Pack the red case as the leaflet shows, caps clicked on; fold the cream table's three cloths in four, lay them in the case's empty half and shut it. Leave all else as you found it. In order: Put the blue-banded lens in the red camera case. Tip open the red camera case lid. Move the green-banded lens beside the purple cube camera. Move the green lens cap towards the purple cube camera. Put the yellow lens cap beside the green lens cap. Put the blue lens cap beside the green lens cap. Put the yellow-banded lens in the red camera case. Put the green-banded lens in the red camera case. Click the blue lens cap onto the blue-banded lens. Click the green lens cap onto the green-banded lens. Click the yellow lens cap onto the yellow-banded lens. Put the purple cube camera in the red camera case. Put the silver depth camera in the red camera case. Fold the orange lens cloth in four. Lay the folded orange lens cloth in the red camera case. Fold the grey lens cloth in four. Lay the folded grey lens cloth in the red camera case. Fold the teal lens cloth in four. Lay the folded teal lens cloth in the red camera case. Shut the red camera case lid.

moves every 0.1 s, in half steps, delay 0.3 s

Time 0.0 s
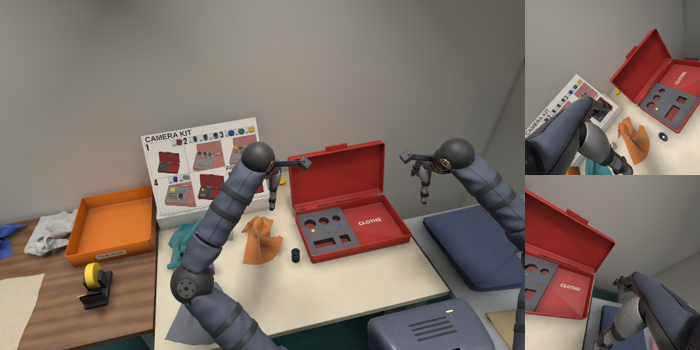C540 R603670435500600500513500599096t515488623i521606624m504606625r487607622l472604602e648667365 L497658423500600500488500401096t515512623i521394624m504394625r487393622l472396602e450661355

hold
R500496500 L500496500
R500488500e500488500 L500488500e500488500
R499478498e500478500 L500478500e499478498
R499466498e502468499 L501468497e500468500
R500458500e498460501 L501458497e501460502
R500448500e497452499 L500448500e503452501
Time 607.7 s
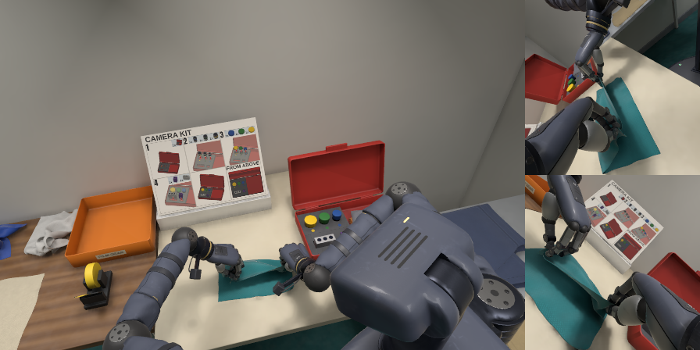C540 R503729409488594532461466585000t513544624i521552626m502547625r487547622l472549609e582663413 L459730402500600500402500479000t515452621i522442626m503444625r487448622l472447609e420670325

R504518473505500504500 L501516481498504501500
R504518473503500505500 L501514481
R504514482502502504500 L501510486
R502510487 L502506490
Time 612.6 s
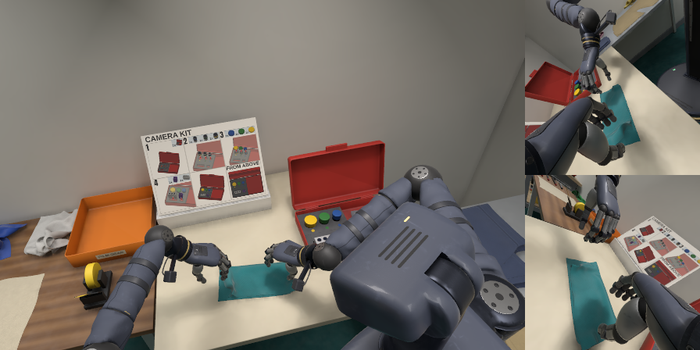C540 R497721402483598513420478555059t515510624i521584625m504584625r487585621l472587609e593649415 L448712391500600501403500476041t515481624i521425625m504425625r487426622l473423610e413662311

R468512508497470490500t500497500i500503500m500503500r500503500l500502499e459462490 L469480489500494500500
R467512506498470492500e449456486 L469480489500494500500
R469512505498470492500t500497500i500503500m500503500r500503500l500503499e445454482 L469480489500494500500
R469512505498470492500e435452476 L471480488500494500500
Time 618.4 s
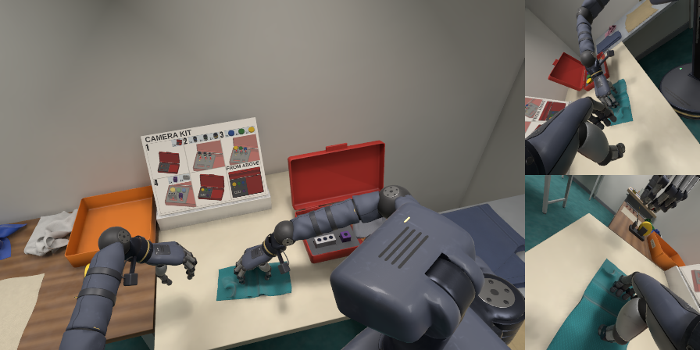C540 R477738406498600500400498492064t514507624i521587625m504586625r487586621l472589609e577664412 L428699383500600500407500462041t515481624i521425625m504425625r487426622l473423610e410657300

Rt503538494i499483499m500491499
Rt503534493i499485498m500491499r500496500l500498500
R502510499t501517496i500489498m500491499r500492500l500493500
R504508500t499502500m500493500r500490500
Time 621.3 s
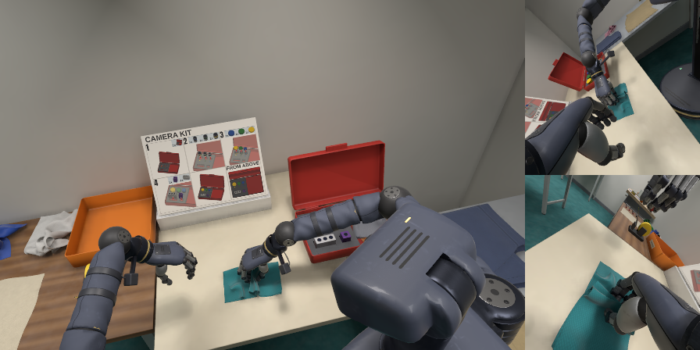C540 R477739406497600500400497492015t516536622i521565624m504567624r487565622l473567610e577664412 L428699383500600500407500462041t515481624i521425625m504425625r487426622l473423610e410657300

Rt500485503
Rt500486502
Rt500494502m500501500r500497500l500498500
R505516502t501505500i500496500m500498500r500495500l500495500
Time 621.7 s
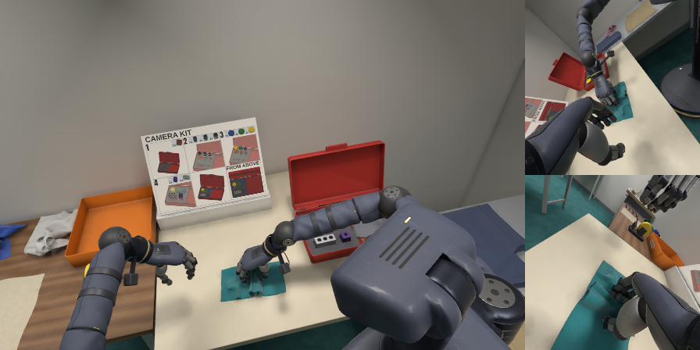C540 R477738406497600500400497492036t515523623i521575625m504575625r487575622l473577610e577664412 L428699383500600500407500462041t515481624i521425625m504425625r487426622l473423610e410657300

R505514502t502516497i500490498m501495499
Rt502525493i500486497m501492498
Rt503526492i500486497m500492498r500498500l500498500
Rt501515495m500494499r500496500l500497500
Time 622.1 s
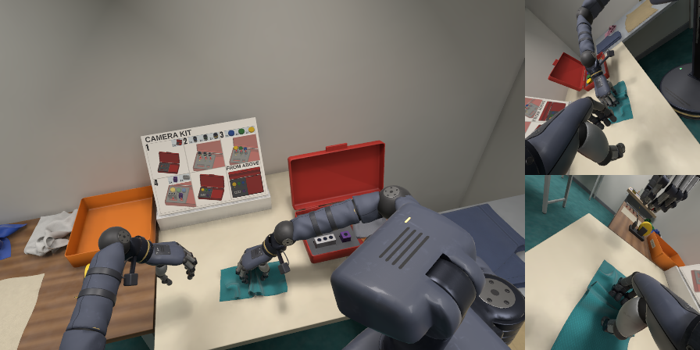C540 R477738406498600500400498492036t515523624i521574626m504575625r487572622l473574610e577664412 L428699383500600500407500462041t515481624i521425625m504425625r487426622l473423610e410657300

R504510500t500501501i500497500r500495500l500495500
R504512500t499495503i500499501m500499501r500495500l500495500
Rt499494503
Rt499492503i500501501r500499500l500499500
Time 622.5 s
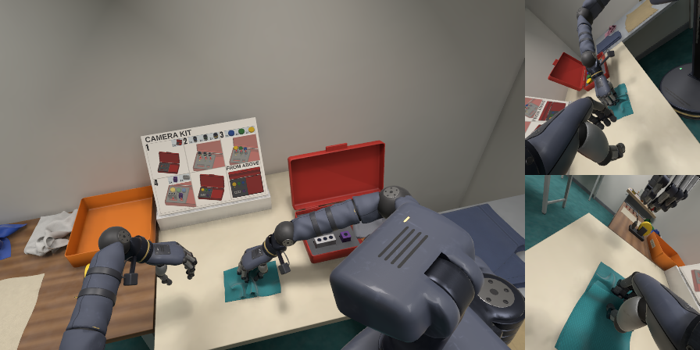C540 R477739406497600500400497492005t516544619i521563623m504566623r487567622l473569610e577664412 L428699383500600500407500462041t515481624i521425625m504425625r487426622l473423610e410657300

Rt499489503i500504501m500502501r500503500l500503500
R504514500t499486503i500506502r500504500l500504500
Rt500486503m500503502r500504500
Rt500485503i501506502
Ri501504501m500500501r500499500l500499500
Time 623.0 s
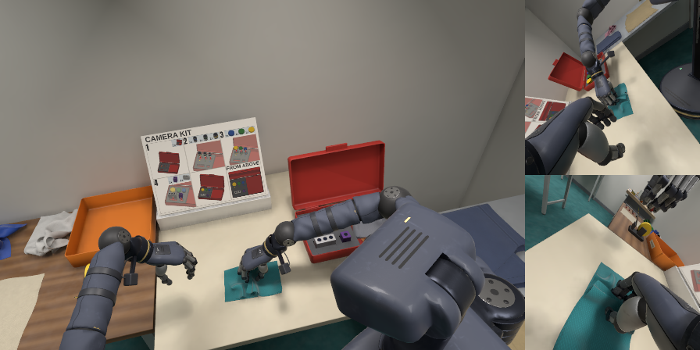C540 R477739406497600500400497492011t515538622i521563624m504566624r487566622l472568610e577665412 L428699383500600500407500462041t515481624i521425625m504425625r487426622l473423610e410657300

Rt500488503
R504516500t500495502i500499500m500497500r500496500l500497500
Rt501506499i500495499m500498499r500494500l500494500
R505514502t502517495i499489497m500495498r500494500
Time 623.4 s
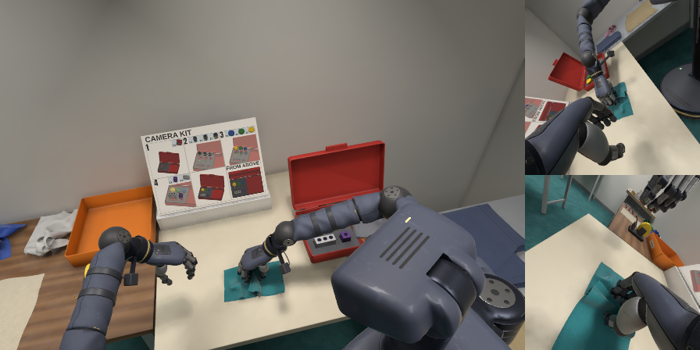C540 R477738406497600500400497492021t515530623i521566625m504567625r487568622l472570610e577664412 L428699383500600500407500462041t515481624i521425625m504425625r487426622l473423610e410657300

Rt503523492i499486496m500494498l500496499
Rt502521491i499488496m500494498l500498500
Rt502518492i500489497m500494499r500498500l500498500
Rt502519491i500488496m500494498r500498500l500498500
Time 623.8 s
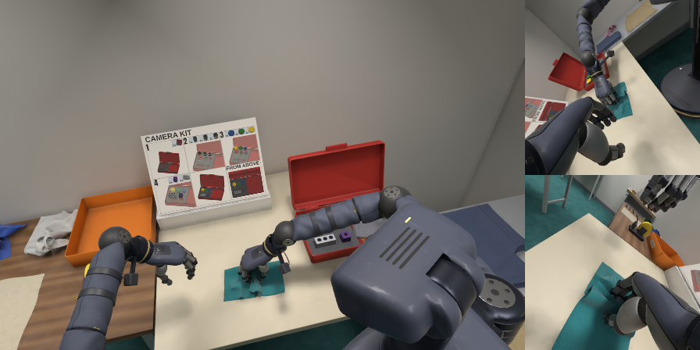C540 R477739406497600500400497492006t516540621i521560624m504563624r487562622l472564610e577664412 L428699383500600500407500462041t515481624i521425625m504425625r487426622l473423610e410657300

Rt502521490i500486495m500493498r500498500l500497500
R502512499t502522489i499485494m500492497r500498500l500497500
Ri499484494r500498500
Rm501492497
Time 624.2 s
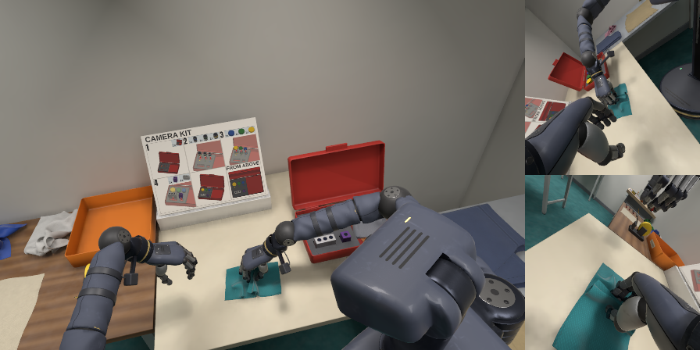C540 R477739406497600500400497492002t516543621i521559624m504561624r487559621l472562609e577664412 L428699383500600500407500462041t515481624i521425625m504425625r487426622l473423610e410657300

Rt503522489l500499500
Rt503523489r500499500l500499500
Ri498484494m500493497
Rm500492497r500498500l500499500
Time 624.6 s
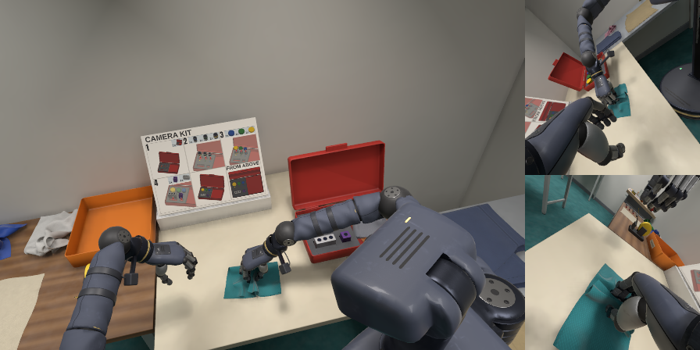C540 R477739406497600500400497492001t516543621i521558624m504559624r487557621l472559609e577664412 L428699383500600500407500462041t515481624i521425625m504425625r487426622l473423610e410657300

Ri499483494
Rt503523488l500499500
Ri500482493r500499500
Rt503524488m501491497r500499500l500499500
hold
Ri497483493r500499500
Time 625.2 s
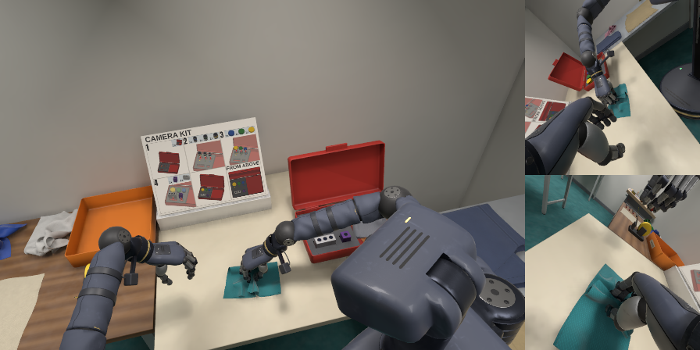C540 R477739406497600500400497492000t517543621i523558625m504559625r487555621l472557609e577664412 L428699383500600500407500462041t515481624i521425625m504425625r487426622l473423610e410657300

Rt502525487m500491496l500499500
Rr500499500
R503506501i498482493
R503498501
R501488502501500497500
R500476500i501481492m500491496r500499500l501499500
R499468498499500498500
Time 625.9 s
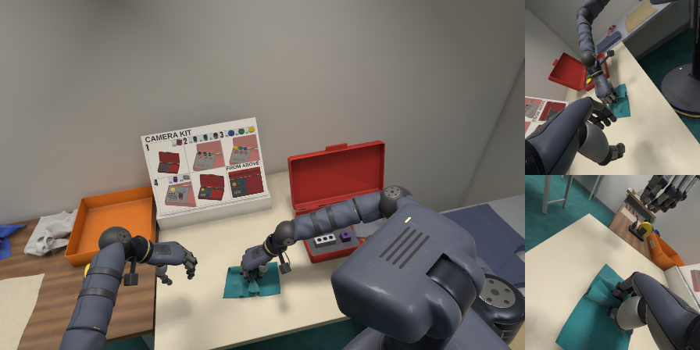C540 R478738406498600500400498492000t515544621i519558625m504558625r487554622l472555609e578664412 L428699383500600500407500462041t515481624i521425625m504425625r487426622l473423610e410657300

R502468499
R500470500t502525487r500499500l500499500
R500470500i494483493
R501470502
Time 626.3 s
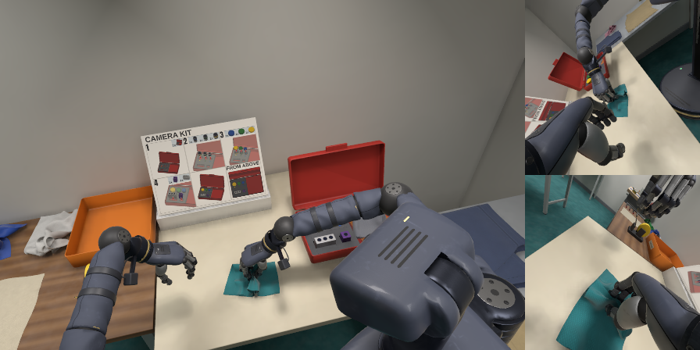C540 R478733406499600500400499492000t516545621i525557625m504555624r487553622l473555609e578662413 L428699383500600500407500462041t515481624i521425625m504425625r487426622l473423610e410657300

R503470501i495482492m501493497
R502470499i499480491r500499500
R500472500
R500478500e500482500 Le500502500
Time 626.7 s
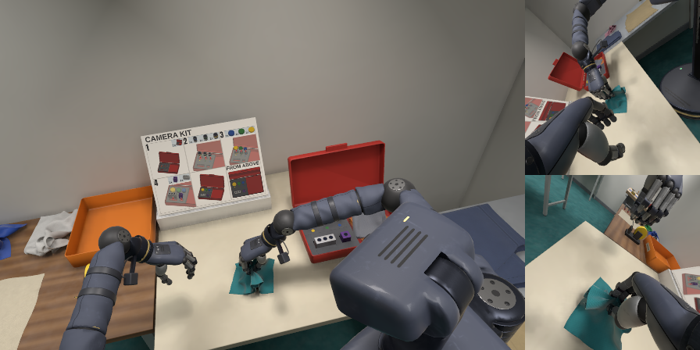C540 R478726406499600500400499492000t515546621i520559626m503555623r487552622l473554609e579658413 L428699383500600500407500462041t515481624i521425625m504425625r487426622l473423610e410657300

R500486500t503523487i495481492l500499500
Rm500492497
hold
R502500499t503524487
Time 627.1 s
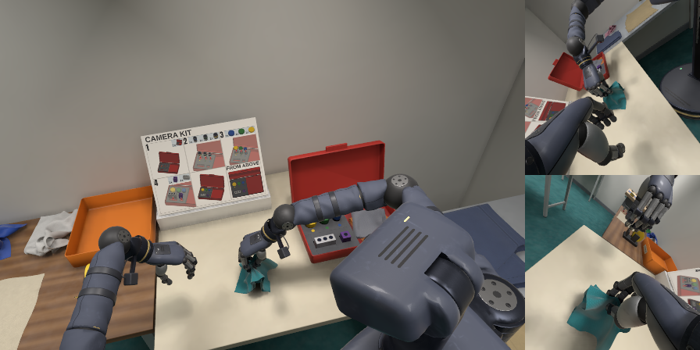C540 R478721406499600500400499492000t517547621i526557625m504556624r487551622l473554609e580654413 L428699383500600500407500462041t515481624i521425625m504425625r487426622l473423610e410658300

Ri495481492
hold
Ri495480492m501492497r500499500
Ri496479491l500499500
Rt504525487
Rm502491496
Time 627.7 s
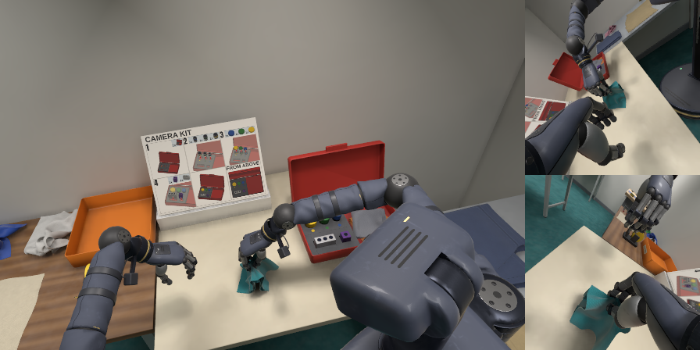C540 R478721406499600500400499492000t515547621i524557626m503555624r487551622l473553609e580654413 L428699383500600500407500462041t515481624i521425625m504425625r487426622l473423610e410658300

Ri502477490r500499500
Ri502476490
Rt505525486
Rl500499500
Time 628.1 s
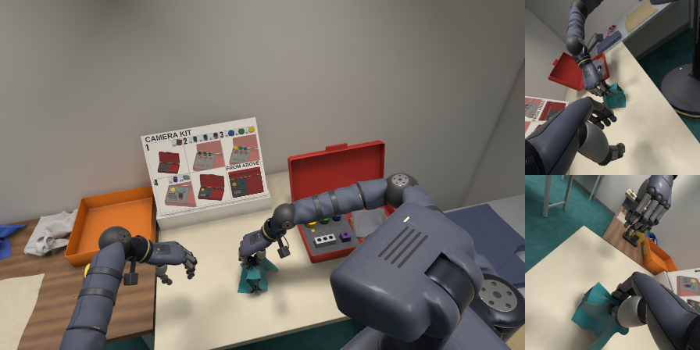C540 R478721406499600500400499492000t514547621i518559626m503555625r487550622l472552609e580654413 L428699383500600500407500462041t515481624i521425625m504425625r487426622l473423610e410658300

hold
hold
hold
hold
hold
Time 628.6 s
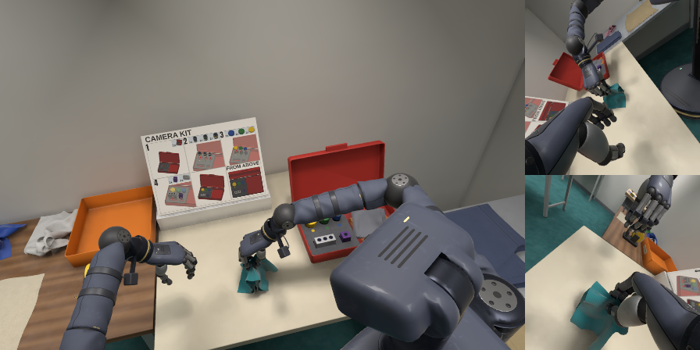C540 R478721406499600500400499492000t516547622i522559627m504555625r487549622l472551609e580654413 L428699383500600500407500462041t515481624i521425625m504425625r487426622l473423610e410658300

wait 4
R502490499
R504480500500502500500
R507472501500504500500
R509468500501506497500
R509464500501506497500
R510464497499506498500
R511466499
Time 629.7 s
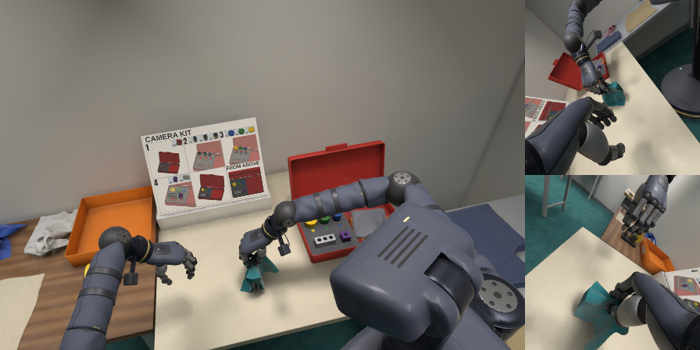C540 R479717406499600500400499494000t516547622i522559627m504555625r487549622l472551609e581651414 L428699383500600500407500462041t515481624i521425625m504425625r487426622l473423610e410658300

R509468500500504500500
R506474499e508476498
R504482500499504498500
R504492498
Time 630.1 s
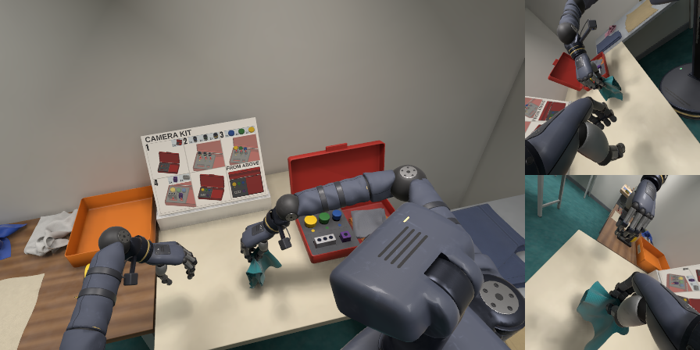C540 R481710406500600500400500497000t516547622i522559627m504555625r487549622l472551609e583647414 L428699383500600500407500462041t515481624i521425625m504425625r487426622l473423610e410658300

hold
hold
hold
hold
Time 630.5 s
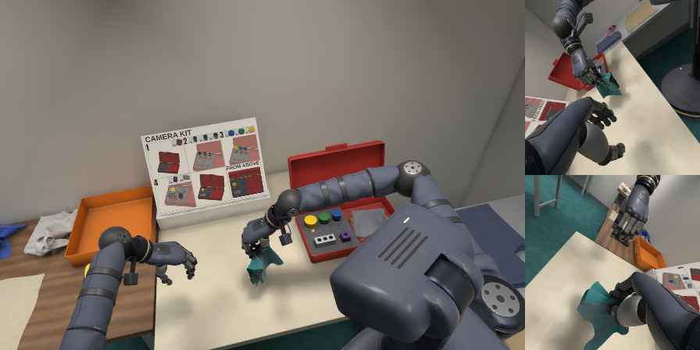C540 R482706406501600500400501500000t516547622i522559627m504555625r487549622l472551609e584644413 L428699383500600500407500462041t515481624i521425625m504425625r487426622l473423610e410658300

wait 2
R514492501502506499500
R530486502501512497500
R547480502501518497500
R556478504500522496500
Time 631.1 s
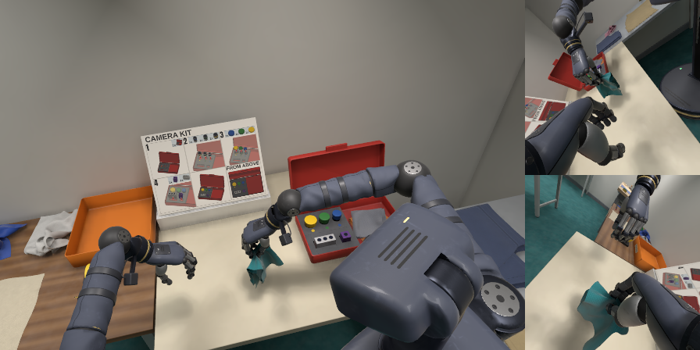C540 R482706406501600500400501500000t516547622i522559627m504555625r487549622l472551609e584644413 L428699383500600500407500462041t515481624i521425625m504425625r487426622l473423610e410658300

R559482505500524496500
R559486505500526496500
R557490505498526496500e548476492
R555494505498526496500
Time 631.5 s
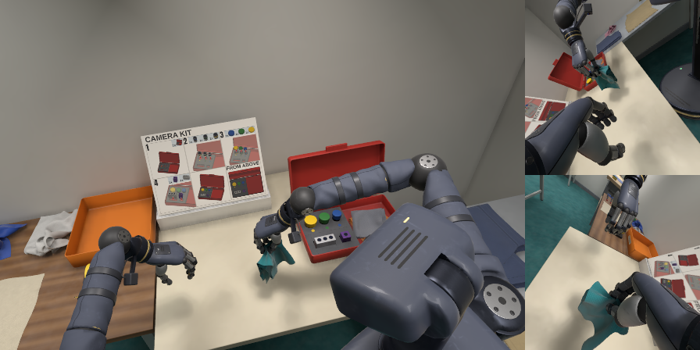C540 R494702407504600500401504517000t516547622i522559627m504555625r487549622l472551609e595637413 L428699383500600500407500462041t515481624i521425625m504425625r487426622l473423610e410658300

R556496504497526495500
R555496505497526495500
R556496506500526496500
R556496506500526496500
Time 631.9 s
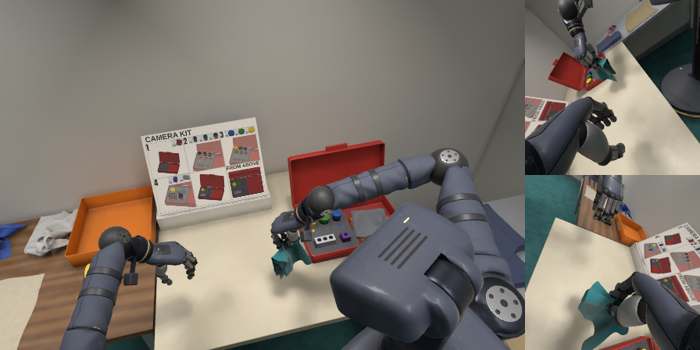C540 R507700407506600497407507536000t516547622i522559627m504555625r487549622l472551609e605634411 L428699383500600500407500462041t515481624i521425625m504425625r487426622l473423610e410658300

R557496505498526496500e541488487
R557498505498526496500
R560500506497524495500
R563502507494522494500
